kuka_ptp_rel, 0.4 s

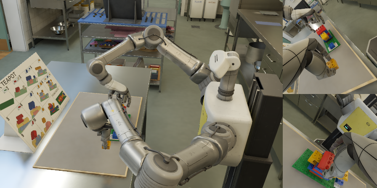R joints 122 36 -125 76 -23 99 27, 536 -70 973, 0 1 -100, -99 -16 0, 44, tips 12 10 134, 17 93 135, 7 48 69, -11 46 61. L joints 94 84 -75 122 129 -58 -32, 519 215 962, 0 0 -100, -10 100 0, 13, tips 15 -31 134, 17 -73 135, 7 -48 68, -11 -46 60. Torso joints 547. Base. Camera 241 1046 1702, 14 -85 -50, -98 -18 3

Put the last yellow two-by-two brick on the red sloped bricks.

R: PTP_REL {A1 3.04, A2 2.14, A3 2.06, A4 1.51, A5 -11.98, A6 7.18, A7 -17.99}
R: GRIP(47.2)
R: SET_index({index_x 0.0, index_y -0.9, index_z 0.0})
R: SET_middle({middle_x 0.0, middle_y 0.1, middle_z 7.7})
R: SET_ring({ring_x 1.1, ring_y -1.3, ring_z 7.7})
L: PTP_REL {A1 6.06, A2 -10.34, A3 0.00, A4 -0.40, A5 -4.20, A6 3.34, A7 12.99}
L: GRIP(0.0)
L: SET_thumb({thumb_x 0.0, thumb_y -0.9, thumb_z 0.0})
L: SET_index({index_x -0.4, index_y 1.0, index_z 0.0})
